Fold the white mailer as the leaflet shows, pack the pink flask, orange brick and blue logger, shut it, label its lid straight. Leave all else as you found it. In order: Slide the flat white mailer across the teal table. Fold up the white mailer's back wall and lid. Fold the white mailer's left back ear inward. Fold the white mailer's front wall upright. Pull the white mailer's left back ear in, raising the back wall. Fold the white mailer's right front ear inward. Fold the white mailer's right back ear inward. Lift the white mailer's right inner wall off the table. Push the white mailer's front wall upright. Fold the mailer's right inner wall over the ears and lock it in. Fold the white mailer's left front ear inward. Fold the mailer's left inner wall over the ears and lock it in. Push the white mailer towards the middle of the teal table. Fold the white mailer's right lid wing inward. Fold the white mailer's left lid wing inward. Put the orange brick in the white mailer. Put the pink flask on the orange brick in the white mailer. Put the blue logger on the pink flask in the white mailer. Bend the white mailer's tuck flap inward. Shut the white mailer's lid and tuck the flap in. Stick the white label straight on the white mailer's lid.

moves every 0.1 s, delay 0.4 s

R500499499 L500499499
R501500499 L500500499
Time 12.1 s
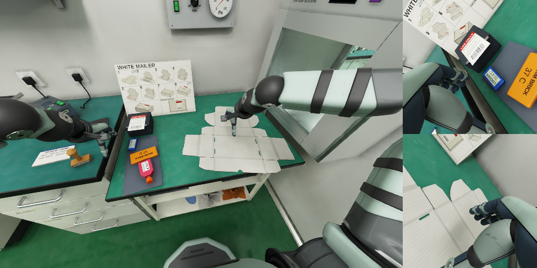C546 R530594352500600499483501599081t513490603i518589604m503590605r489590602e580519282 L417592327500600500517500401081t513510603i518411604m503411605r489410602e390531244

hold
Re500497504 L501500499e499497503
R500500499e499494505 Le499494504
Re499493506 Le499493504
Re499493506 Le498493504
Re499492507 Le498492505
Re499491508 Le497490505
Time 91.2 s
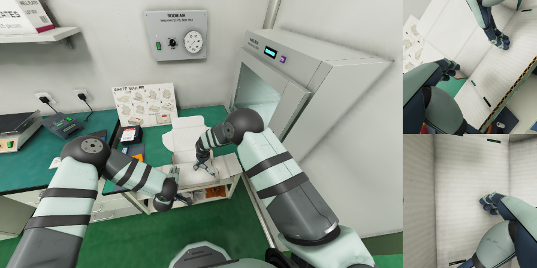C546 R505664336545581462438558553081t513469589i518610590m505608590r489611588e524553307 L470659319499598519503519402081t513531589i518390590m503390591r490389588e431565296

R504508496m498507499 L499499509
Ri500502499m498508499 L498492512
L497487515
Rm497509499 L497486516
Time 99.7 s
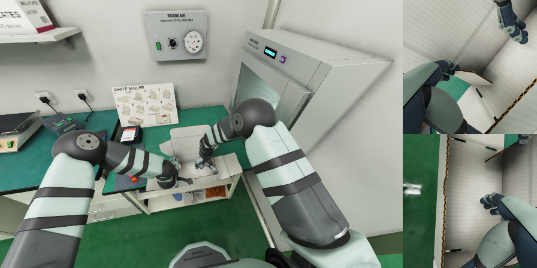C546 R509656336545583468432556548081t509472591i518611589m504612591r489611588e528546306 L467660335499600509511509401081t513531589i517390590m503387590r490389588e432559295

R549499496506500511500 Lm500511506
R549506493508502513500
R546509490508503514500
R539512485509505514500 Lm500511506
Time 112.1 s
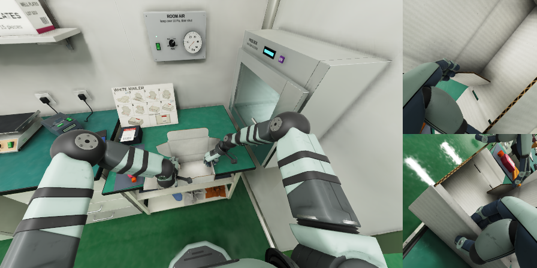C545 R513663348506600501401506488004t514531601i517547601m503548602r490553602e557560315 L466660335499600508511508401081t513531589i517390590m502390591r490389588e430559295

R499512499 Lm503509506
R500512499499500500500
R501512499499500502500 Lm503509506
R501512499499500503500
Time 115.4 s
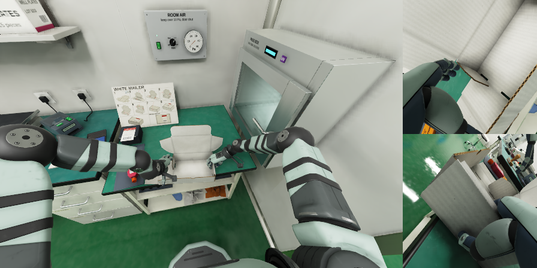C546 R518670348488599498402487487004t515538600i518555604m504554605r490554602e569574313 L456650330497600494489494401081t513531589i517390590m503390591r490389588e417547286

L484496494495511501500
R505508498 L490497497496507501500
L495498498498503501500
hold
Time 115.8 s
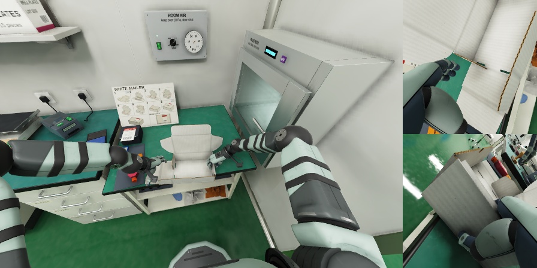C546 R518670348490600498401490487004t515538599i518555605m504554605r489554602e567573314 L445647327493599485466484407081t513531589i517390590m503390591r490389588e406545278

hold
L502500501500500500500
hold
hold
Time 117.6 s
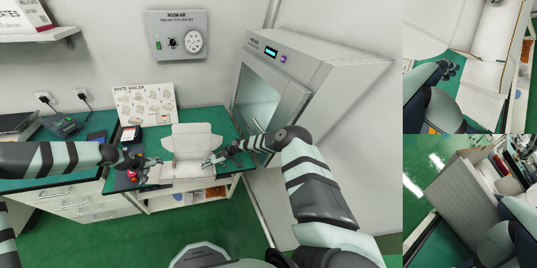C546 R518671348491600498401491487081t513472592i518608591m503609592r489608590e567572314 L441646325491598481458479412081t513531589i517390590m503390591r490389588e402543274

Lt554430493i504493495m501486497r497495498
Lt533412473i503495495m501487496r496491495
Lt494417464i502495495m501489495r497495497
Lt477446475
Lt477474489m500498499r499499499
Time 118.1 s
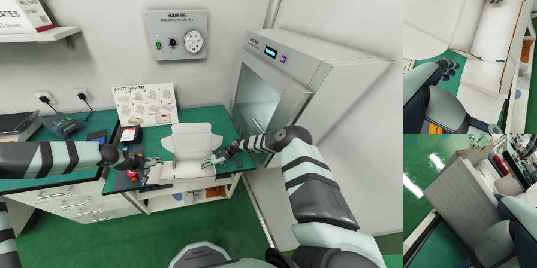C546 R518671348491600498401491487081t513469589i518610590m503611591r490611588e567573314 L441646325491598481458479412081t533518597i519387588m503386591r490388587e402543274

Lt489491496
R501504498500501499500 L500500501t494496498
R501504497500503497500 L499501503499501501500t496499500m500499498r500499499
R500504496500505495500 L497503506497503502500
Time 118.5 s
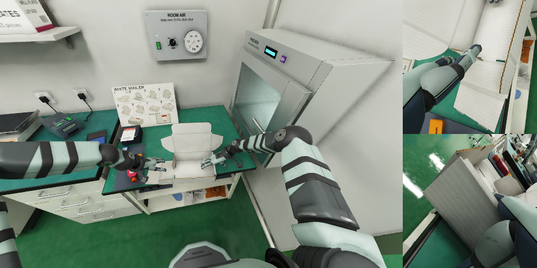C546 R518671348491600498401491487081t513469589i518610590m503611591r490611588e567573314 L441646325491598481458479412034t560422566i522381582m504371586r486381584e402543274

R499505495500506494500 L494505509496504502500t499500501
R499508495500506494500 L492507512496504502500m500499498r500499500
R500511495500504495500 L491508514496505503500m500499498
R502515496 L491508515495505504500
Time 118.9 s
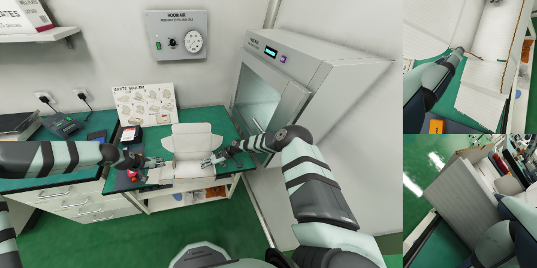C546 R518671348493600499401492489081t513469589i518610590m503611591r490611588e567572314 L441646326490598481458479412025t547413562i522380582m504371586r485379582e402544275

R503519496 L491508516494505504500
R504522496 L490508516495505503500r500499499
R505524496 L490508516495505503500
R506524496 L491509517495505504500t501500500r500499498
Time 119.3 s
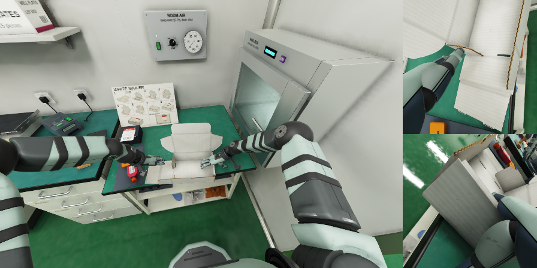C546 R518671348498600500400498497081t513469589i518610590m503611591r490611588e565569314 L437649331485596476453472416024t547413563i522380582m504373588r485378581e406546279

L492509518495505504500
R506520495 L491509518495505504500
R505516495 L491509517495505504500t498499500r500499499
R502511495499501495500 L492509515495505503500t497499500r500499499
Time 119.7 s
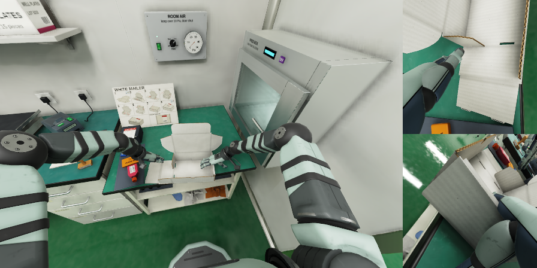C545 R518672349497600501400497497081t513469589i518610590m503611591r490611588e565570315 L433652338479593470449463423024t546413563i522380582m504373588r485377581e413550286

R500506496499501494500 L493509513496504503500
R497501497499499491500 L495511509497503502500t499500500r500499498
R494498499500498486500 L497515504498502501500t502501500
R492496501501498484500 L498516500499501501500
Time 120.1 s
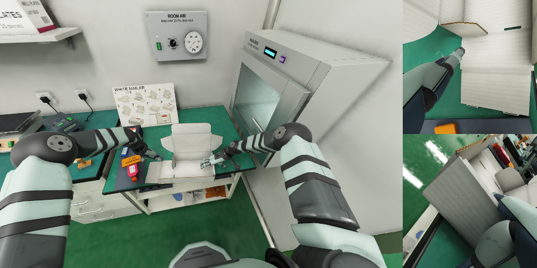C546 R518672348497600500400497497081t513469589i518610590m503611591r490611588e565570315 L429656344471589464445454430024t548413563i522380582m504373588r485379583e420557291

R492495501501497485500 L498514496r500499499
R495494502501496489500 L499509491501499500500r500498498
R499496501501496494500 L501505486501498500500m500498497
R500498501501496498500 L503503483500497500500r500498498
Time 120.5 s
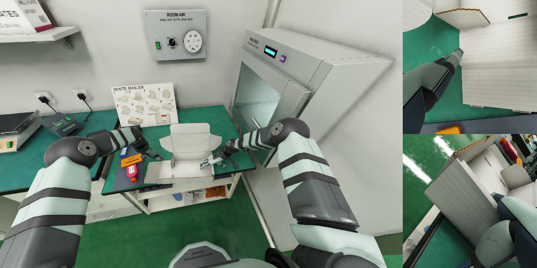C546 R517671347508600499400508496081t513469589i518610590m503611591r490611588e559565314 L426660347466586461444449435023t545412563i522380582m504373588r485379583e425564293

R501499501500495500500 L503502482499495500500m501499498
R500500501500495500500 L502502481499494500500
R500500501500495500500 L501501481499494501500m502499498
R500501501500496500500 L501500483498495501500
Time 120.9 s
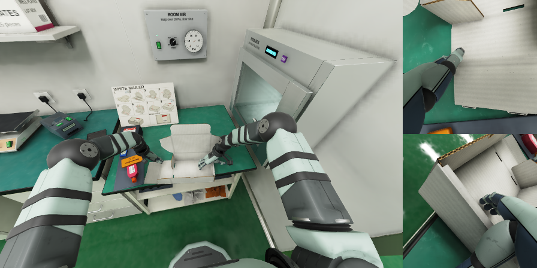C546 R516669348524597501403524491081t513469589i518610590m503611591r490611588e551561314 L426665345467586462444449434025t547413563i522380582m503371586r485378582e425565293

R501502501 L501497487498496500500m503500499e494500498
R501504500500499500500 L500493492m503500498
R502507499 L500486497m502500498
R503508499 L499481500501502500500m500498498
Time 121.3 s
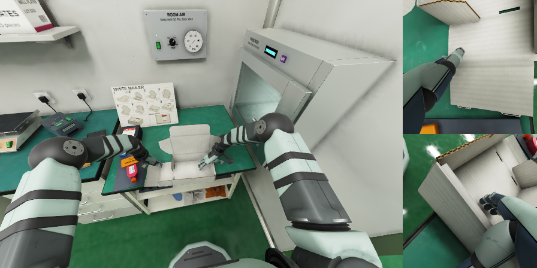C546 R516669349524597503404524484081t513469589i518610590m503611591r490611588e549562314 L427665338470586460450450430025t547413563i522380582m502370585r485378581e420561291

R504510498 L496481499503505498500m499498498
R503510498 L492483496504509496500
Rm499498503 L488486493506512495500m499498497
R501508498m499497504 L489491493506511495500
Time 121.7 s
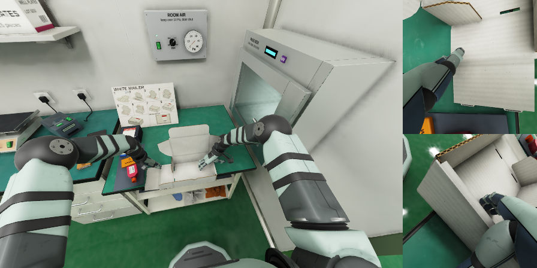C546 R516671350523597504405524482081t513469589i518610590m504611590r490611588e549564314 L427662335471586457452449429025t547413563i522380582m505372587r485378581e418558289

R501508498500500496500m499497505 L494496496503507497500
Rm499497505 L498499499
Ri499500500m499497505 L500500500500500500500m500498498
Rm499497505
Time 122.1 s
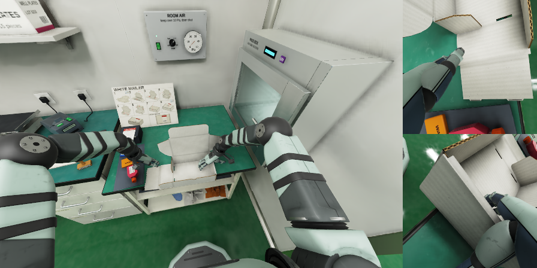C546 R516672351521598504404521482081t513469589i518610589m504613588r490611588e550566315 L424655334471590466441456432025t547413563i522380582m504370585r485378581e411552285

L500500500
Rm498495506
hold
Ri501500500 L500499499
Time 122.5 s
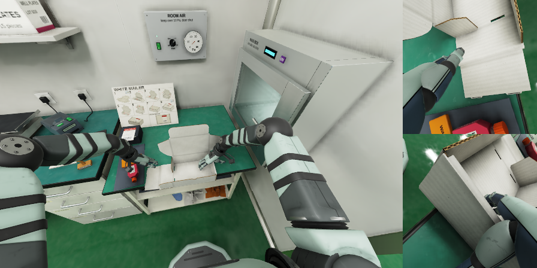C546 R516672351520598504404520481081t513469589i518610590m504612589r490611588e550566315 L423654334471591471436459435025t547413563i522380582m504371586r485378581e409551283

Rm497495506 L500499498
hold
hold
hold
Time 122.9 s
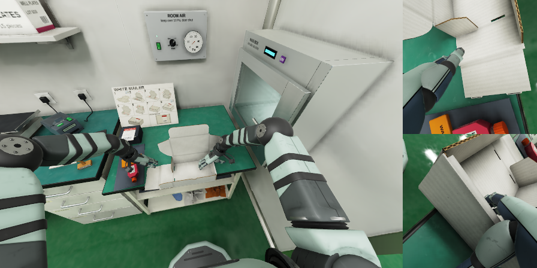C546 R516672351519598504404520481081t513469589i517610590m504612590r490611588e551566315 L423654334471591471436459435026t547413563i522380582m504370584r485378581e409551283

Rm497495505 L501501493
Rm497494505 L502501484
L503502471501501499500
L504503459
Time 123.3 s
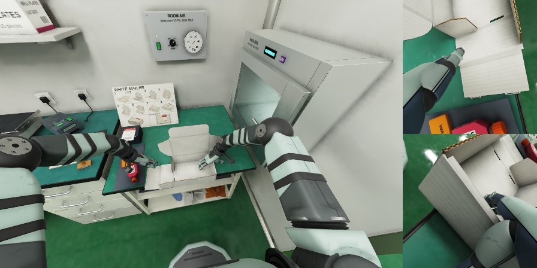C546 R516671351519598504404519481081t513469589i518610590m504612591r490611588e551566315 L423654333471591471436459435026t547413563i522380582m504370584r485378581e409550283

L505504452501501498500
L507505450502501498500e478496478
L510508453502501498500e480500481
L513510458501500498500e485504487
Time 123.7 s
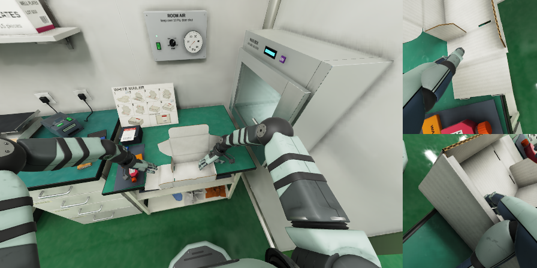C546 R516671351519598504404519481081t513469589i518610590m504611591r490611588e551566315 L424654324472592472435460435026t547413563i522380582m504369584r485378581e405548280

L517510472501500498500
Rm497494505 L521509488
L518505509499500501500
L513502525498501502500
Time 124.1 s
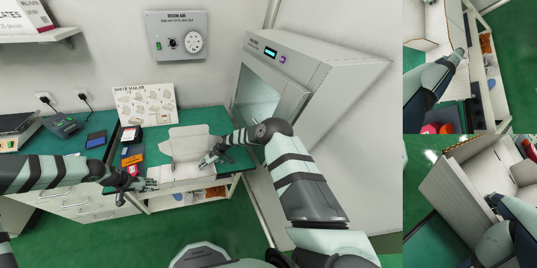C546 R516671351519598504404519481081t513469589i518610590m503611591r490611588e551566316 L428657304474593475434464434026t547413563i522380582m504369584r485378581e397546271

L508497534497503503500
L506494537496505504500m499500500r501500500
L508492537495508506500m498500500
L511492534494511507500r500499498
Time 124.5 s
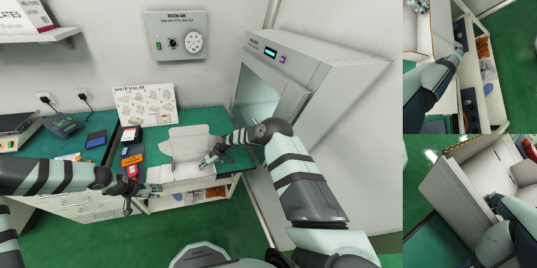C546 R516671351519598504404520481081t513469589i518610590m503611591r490611588e551566316 L435660302474593475434464434026t547413563i522380582m504370584r485378581e398548274

R503509498 L516492529494514508500m498500500
L518492525495515509500m498499498r500499498
L520492519495515510500m499498497r500499499
L522493515495515510500m500500499
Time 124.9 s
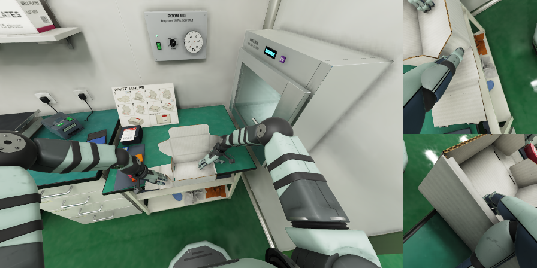C546 R516671351519598504404519481081t513469589i518610590m503611591r490611588e551566316 L438658317465589472431455444025t547413563i522380582m504371586r485378583e410547283

L524494509496515510500m501500500r500498498
L525496502497514509500r500498497
L524497495497513508500
L521499491498511506500i501498498
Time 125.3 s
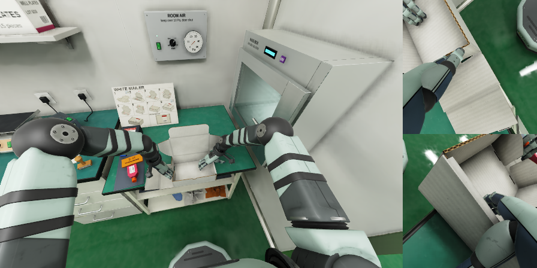C546 R516671351519598504404519481081t513469589i518610590m503611591r490611588e551566315 L445654326447581474428441464025t547413563i522381583m503371585r485379583e429547290

L512499493499506503500r500499498
Rm498494505 L502499498500501500500r500499499
L489498506501496497500i501499499r500498498
Rm498493505 L479496511501491495500
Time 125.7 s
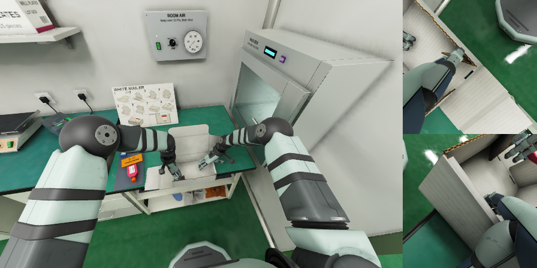C546 R516671351519598504404519481081t513469589i518610590m503611590r490611588e550566315 L454652327433572483430431482025t547413563i522381582m504371585r486379583e446547292

L473495507502488492500i501500499r499498497e463499498
L470493501504486490500i501500500e453495494
Rm498493506 L469490493505486489500
L473489487505487490500i500500501r500499498
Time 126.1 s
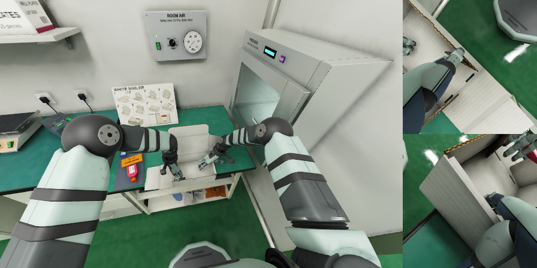C546 R516671351519598504404519481081t513469589i518610590m503612590r490611588e550566315 L455651327433572484430431482026t547413563i522379581m504371585r486379583e448546292

L483493490503491493500r500499498
L494498496
Li500500499
hold
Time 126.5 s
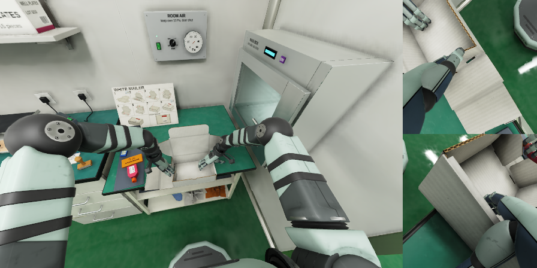C546 R516672351519598504404519481081t513469589i518610590m503611590r490611588e551566315 L443648326449582475427443463026t547413563i523378580m504371585r485379583e430544289

hold
Li500499499
hold
L499501498500499499500
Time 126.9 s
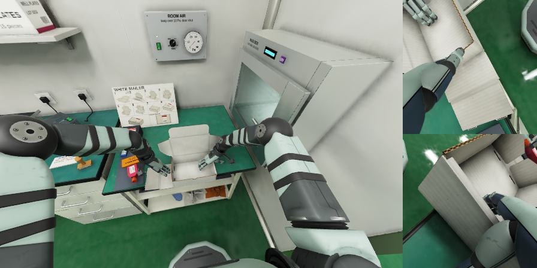C546 R516672351519598504404519481081t513469589i518610590m503611591r490611588e551566315 L440647324454585474426447458025t547413563i523379582m504371585r485380584e422542286

L498503495502497498500i500498498
L495506489504494496500
L492509483506491494500
L490511478508489492500
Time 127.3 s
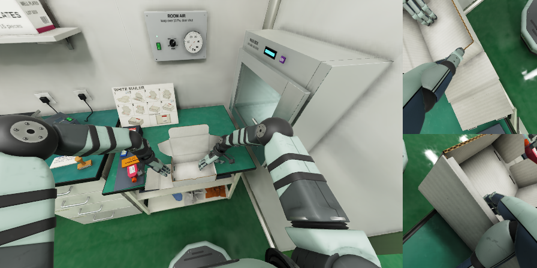C546 R516672351519598504404519481081t513469589i518610590m503611591r490611588e551566315 L440647324454585474426447458025t547413563i523379582m504371585r485380584e422542286

L489513475509487490500
L489513474509487490500
Rm498493505 L490513474509487490500
L490514474509486490500
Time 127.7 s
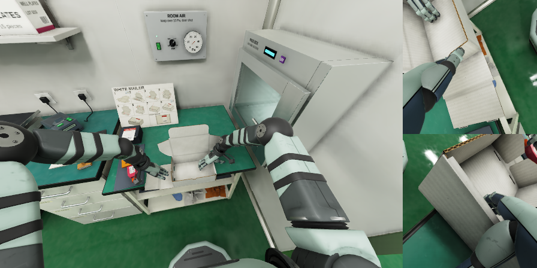C546 R516672351519598504404519481081t513469589i518610590m503611591r490611588e551566315 L438650319463590476428455447026t547413563i523379581m504371585r485380584e414542282

L490515474509486490500e460525465
L491517474510488490500e462532462
L492521475511489491500e466537461
L494527477511490491500e472545462
